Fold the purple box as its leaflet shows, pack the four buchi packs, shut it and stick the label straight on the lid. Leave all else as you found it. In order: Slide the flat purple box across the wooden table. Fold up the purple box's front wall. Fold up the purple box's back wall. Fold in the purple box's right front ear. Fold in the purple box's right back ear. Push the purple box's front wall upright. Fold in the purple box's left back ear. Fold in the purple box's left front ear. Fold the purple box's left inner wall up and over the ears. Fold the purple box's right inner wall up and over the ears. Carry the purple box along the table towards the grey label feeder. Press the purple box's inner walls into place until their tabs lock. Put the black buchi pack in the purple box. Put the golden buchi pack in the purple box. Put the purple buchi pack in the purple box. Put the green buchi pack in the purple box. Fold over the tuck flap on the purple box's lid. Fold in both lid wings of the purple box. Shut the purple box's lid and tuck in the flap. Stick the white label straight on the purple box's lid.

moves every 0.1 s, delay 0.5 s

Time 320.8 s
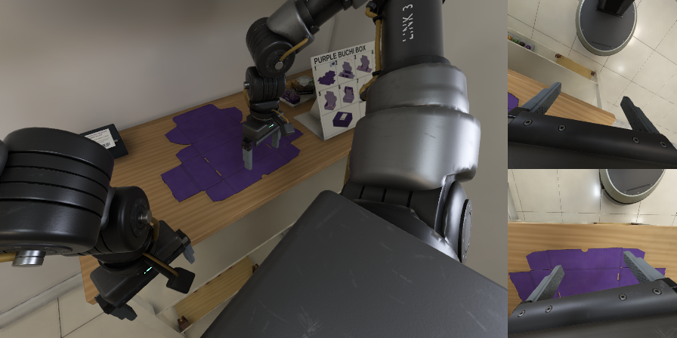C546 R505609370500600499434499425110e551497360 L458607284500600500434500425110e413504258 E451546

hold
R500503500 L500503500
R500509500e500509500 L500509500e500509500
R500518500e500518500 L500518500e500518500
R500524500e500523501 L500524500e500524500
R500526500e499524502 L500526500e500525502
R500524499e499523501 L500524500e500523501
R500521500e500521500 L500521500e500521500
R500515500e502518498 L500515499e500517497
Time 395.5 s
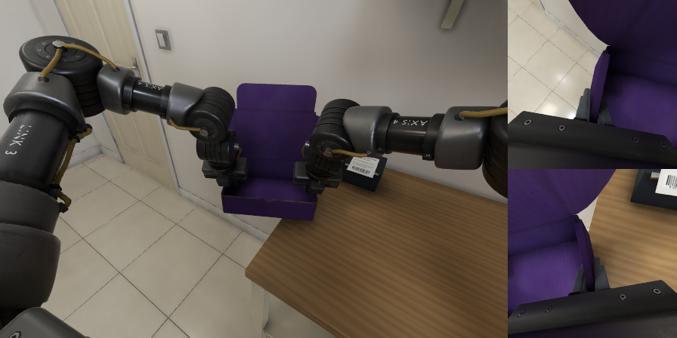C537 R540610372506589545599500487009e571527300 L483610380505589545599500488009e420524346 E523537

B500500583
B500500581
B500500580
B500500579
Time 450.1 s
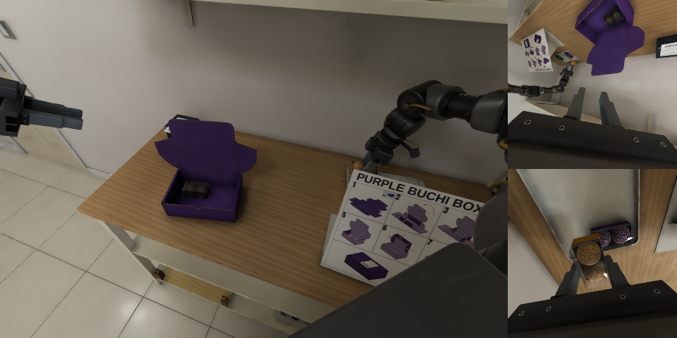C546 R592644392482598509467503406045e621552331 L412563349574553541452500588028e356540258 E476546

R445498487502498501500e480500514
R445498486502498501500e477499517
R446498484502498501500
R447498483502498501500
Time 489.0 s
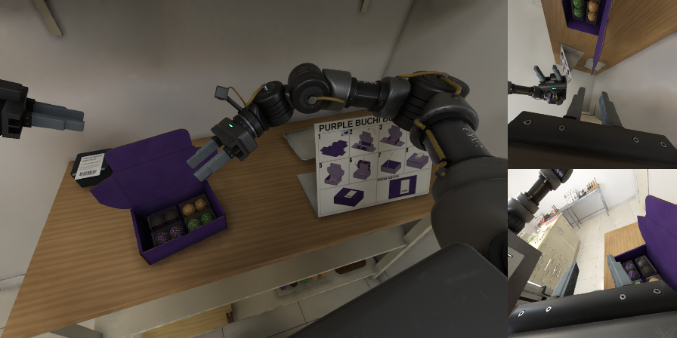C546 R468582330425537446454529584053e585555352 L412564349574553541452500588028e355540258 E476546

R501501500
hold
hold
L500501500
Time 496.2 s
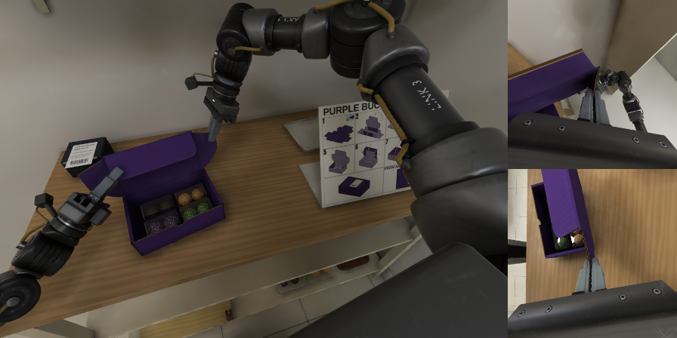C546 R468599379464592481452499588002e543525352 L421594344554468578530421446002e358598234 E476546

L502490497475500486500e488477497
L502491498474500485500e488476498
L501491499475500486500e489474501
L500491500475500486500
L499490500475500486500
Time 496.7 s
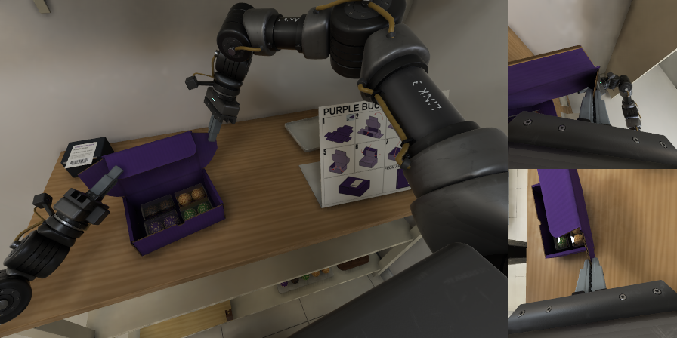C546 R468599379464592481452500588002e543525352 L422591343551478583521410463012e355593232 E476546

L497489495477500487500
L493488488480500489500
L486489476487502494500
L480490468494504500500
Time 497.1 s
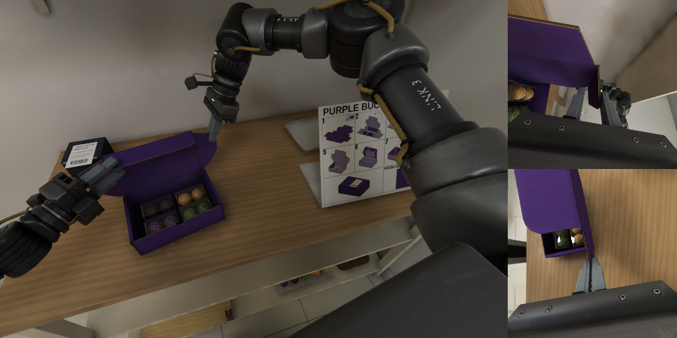C546 R468599379465592481452500588002e543525352 L422588343548496587503400494028e351586231 E476546

L480493476501510508500
L486495490506516515500
L490498499508519519500
L491499501509520520500
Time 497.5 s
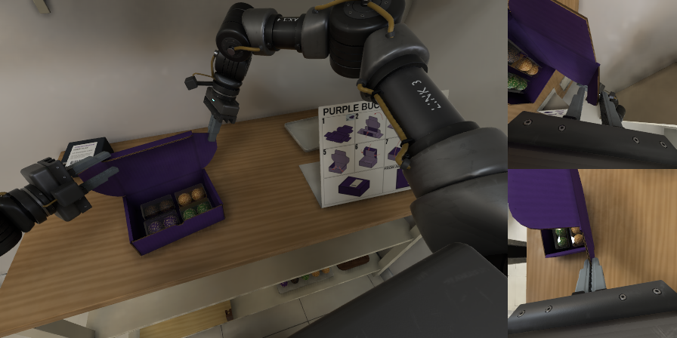C546 R468599379465592481452500588002e543525352 L420583339550518585484406529028e346571228 E476546

L490499501509520520500
L490499500508520520500e500480515
L489500499508520520500
L489500500508520520500
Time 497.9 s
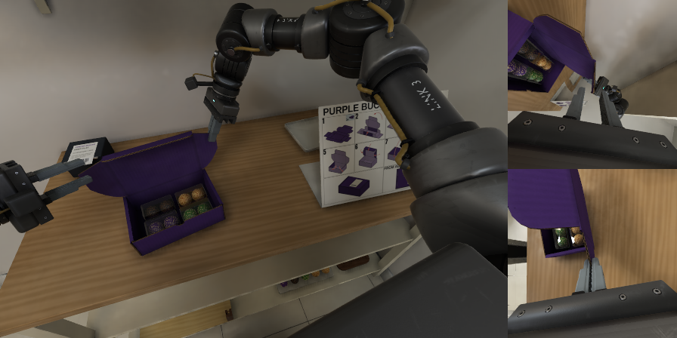C545 R468599379465592481452500588002e543525352 L413580332560523577502404528028e344564222 E476546

L489500500508519520500
L490500501508519520500
L490502501508519521500
L492504502508520521500
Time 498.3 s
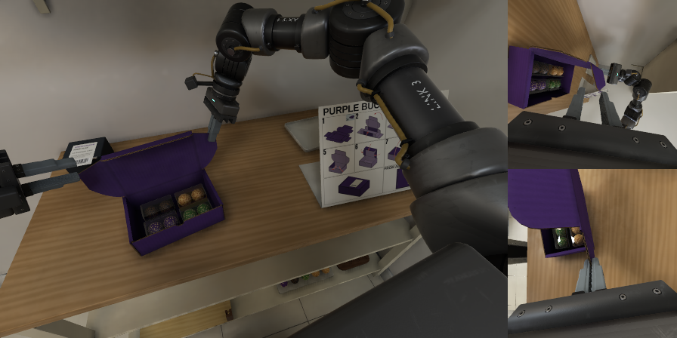C546 R468599379465592481452500588002e543525352 L409580331571532563532406512028e343559225 E476546

L493505504508520520500
L494505505508520520500
L495506506508519520500
L495506506508519521500
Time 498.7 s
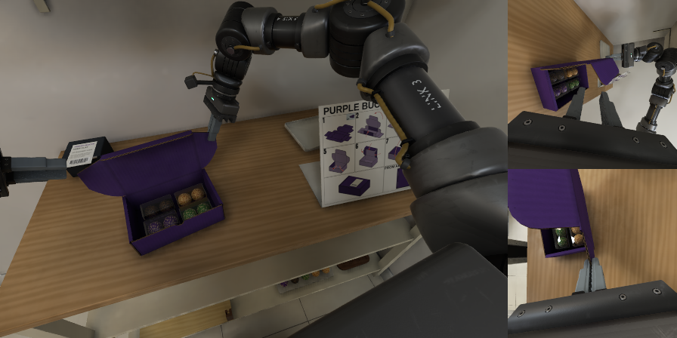C546 R468599379465592481452500588002e542525352 L403580331575549545560422485028e346547236 E476546

L495507506508519521500
L494506506508520520500
L494506506508520520500
L494506507508519520500
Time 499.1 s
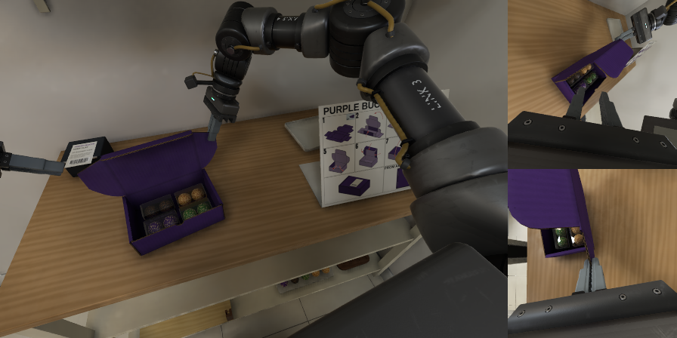C546 R468599379465592481452500588002e542525352 L400582333569565531571445457028e351535247 E476546

L494507507508518520500
L496509507507517518500
L501515507505512512500
L506521507503506506500
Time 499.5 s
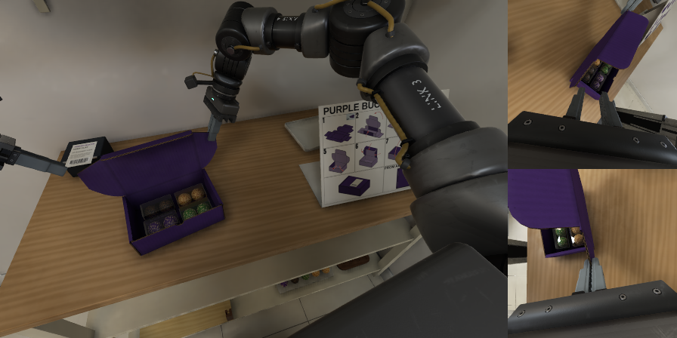C546 R468599379465592481452500588002e542525352 L398584335557579523569469434028e356527254 E476546

L508526506
L509525506
L507516503
L503505501
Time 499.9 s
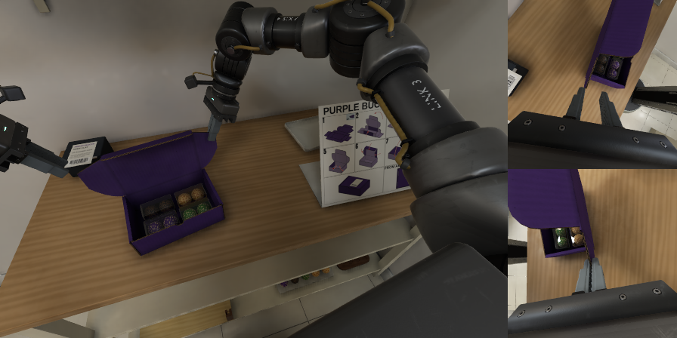C546 R468599379465592481452500588002e542525352 L396588338538590519551497414028e364519262 E476546

hold
hold
L500500500500500500472
hold
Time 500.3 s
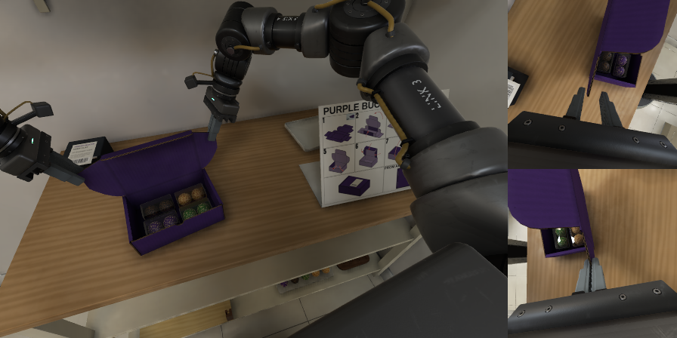C546 R468599379465592481452500588002e542525352 L399598341536591520549500413028e365524265 E476546

hold
hold
hold
hold
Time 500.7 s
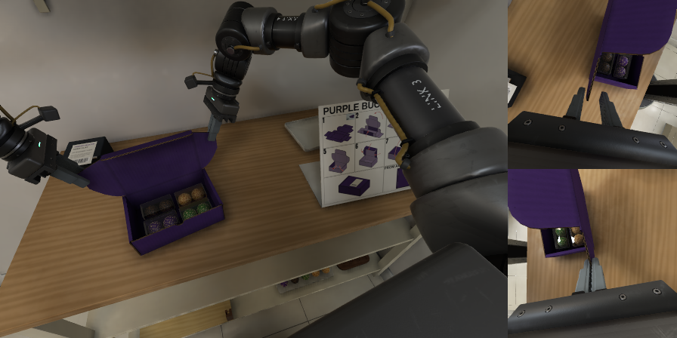C546 R468599379465592481452500588002e542525352 L399599341536591520549500413028e364524265 E476546

hold
hold
R501500496500509500500e513499502 L503500497500491500500
R502500493500519500500 L506500494500481500500
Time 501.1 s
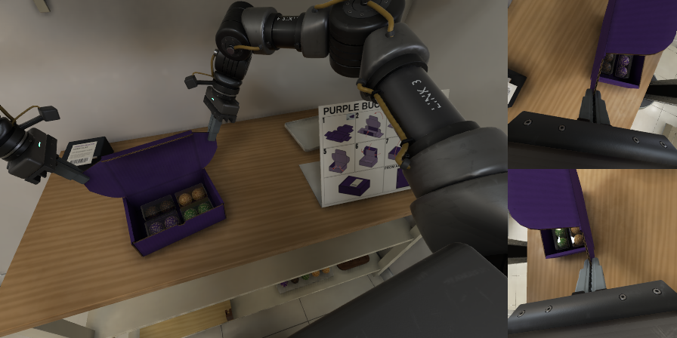C546 R468599379465592481452500588002e542525352 L399599341536591520549500413002e364524265 E476546

R503500490500524501500 L509499492500476500500
R502500490500524501500 L510499492499476500500e493500490
R501500491500523501500 L509500494499477499500e497497494
R500500491500523501500 L509500495499477499500
R499500490500524501500 L510500495500476499500
R498500490499524501500 L511500495499476500500
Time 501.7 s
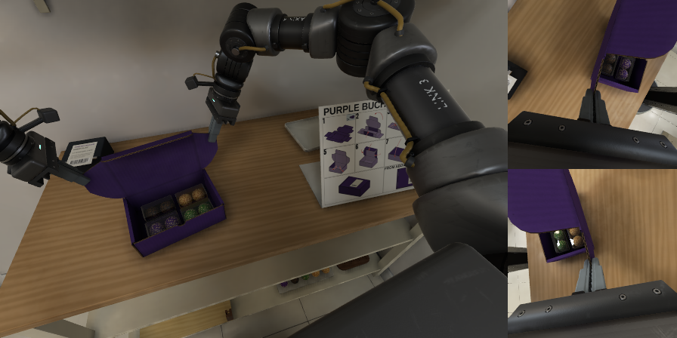C546 R469599377462592487468500595002e551526353 L401599339531591526564500423002e361526261 E476546

R498500490499523500500 L511500496499476500500
R497500490500523500500 L511500497499476499500
R496500490500523500500 L511500498499476499500
R495500491500523500500 L511499499499477499500
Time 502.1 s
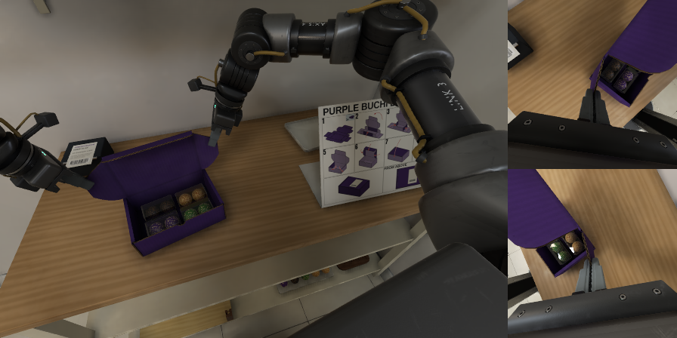C546 R469599374460592500498500600002e556528354 L403599337522591534584500445002e360525259 E476546

R495500491500523500500 L511499500499477499500
R495500492500524500500 L512500500499476500500
R494500492500524500500e476491495 L512500501499476500500e526488523
R494500493501523500500e472485492 L511500502500477499500e529483520
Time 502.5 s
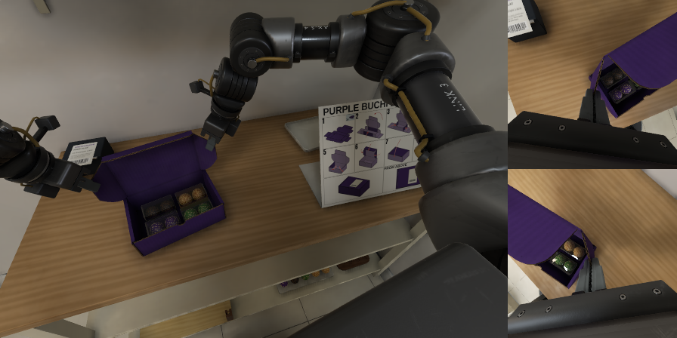C546 R468599369463591515537500593002e554528354 L408599335507591541598500482002e364523264 E476546

R493500494501523500500e469479488 L510500503500477499500e534477519
R492500494500524500500e467476485 L510500504499476499500e538476519
R491500495500524500500e465479483 L510500504499476499500e536483518
R492500495501522500500e468482483 L509500504500478500500e533489516
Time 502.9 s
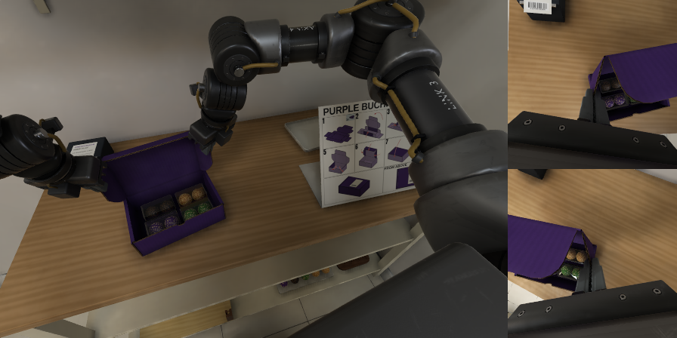C546 R466599365470592527567500574002e545525352 L413599335493591540599501517002e373519273 E476546

R495500497501514500500e480489488 L505500502500486500500e520493509
hold
hold
hold
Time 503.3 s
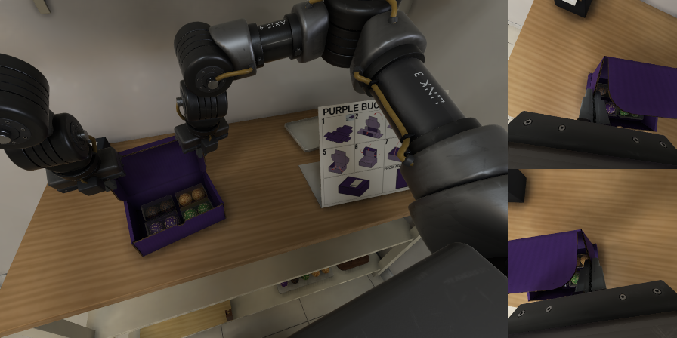C546 R463600363481592535588500547002e531517347 L417599336480591535587500549002e388510281 E476546

R504500502500490500526 L496500498500509499526
R508500503500480500500 L492500497500519499500
R509500504500477500500 L490500496500524500500
R508500504500477500500 L490500496500524500500
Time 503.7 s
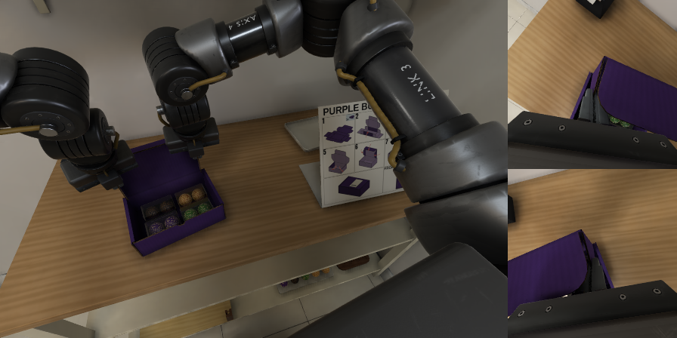C546 R461599362487591538595500532002e526514344 L419599337474591532578501563002e394508283 E476546

R508500505500476500500 L490500497500524499500
R508500506500475500500 L490500498500524499500
R507500507500476500500 L490500498500524500500e475505478
R508498507500477500500 L490498497500523500500
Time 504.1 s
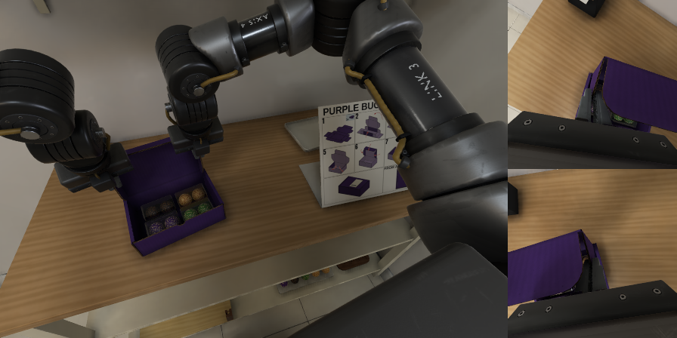C546 R463599363481591536589500546010e532514346 L417599337479591535586500552013e388509280 E476546

R511487504500481500500e525493499 L491486493500520500500
R513477501500486500500 L493476489500515500500
R509480498500492500500 L497480491500508500500
R505492498 L499492495
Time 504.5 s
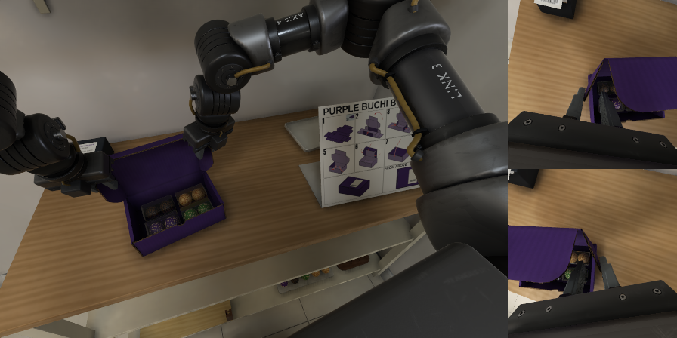C546 R467599365469591526564500577028e548517350 L412599335494591540599500514028e373512269 E476546

hold
L499502502
hold
R500499499
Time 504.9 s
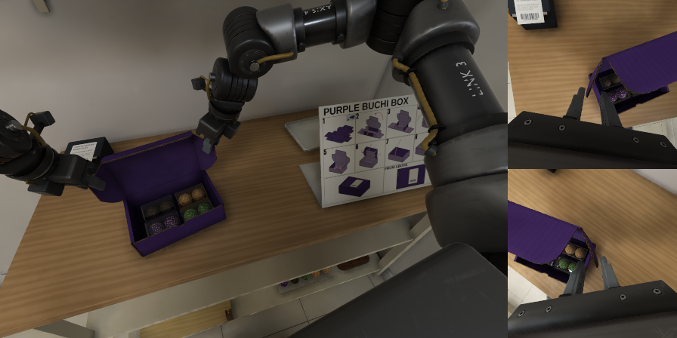C546 R471593367464591518543499590028e557513349 L409593332504591540599500488028e367510260 E476546

R500498498
hold
hold
R500500500
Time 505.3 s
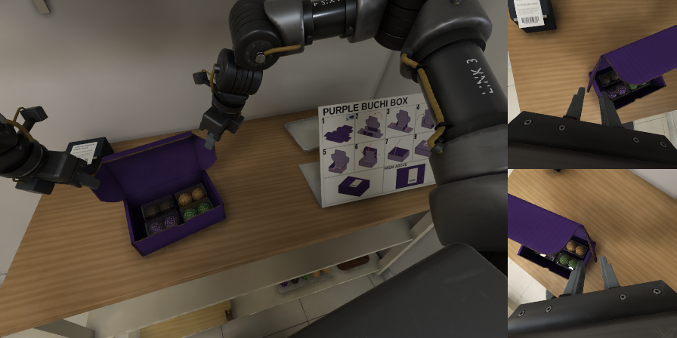C546 R472593366464592517542500591028e557513348 L409593332505592540599500488028e367510259 E476546

hold
hold
R504489499498503501522 L498488497500498498522
R506480499495507502500 L496480496499495495500
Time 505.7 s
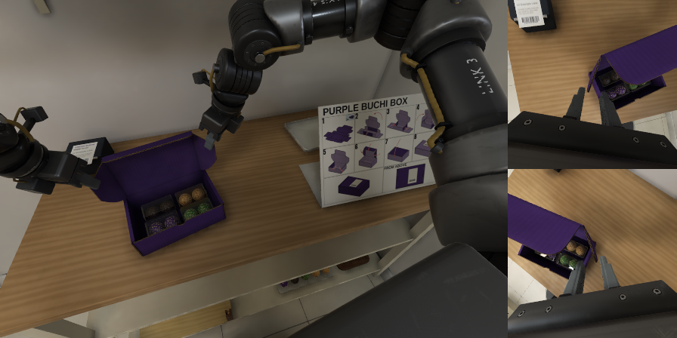C546 R472592366464591517543500591028e557513349 L409592332505591540599500488028e367510260 E476546

R503483502493511502500 L495483500498490493500
R497493506491513502500 L495494506497487491500
R494501510489514503500 L495500510497485490500
R494502511489515503500 L494502511497485489500
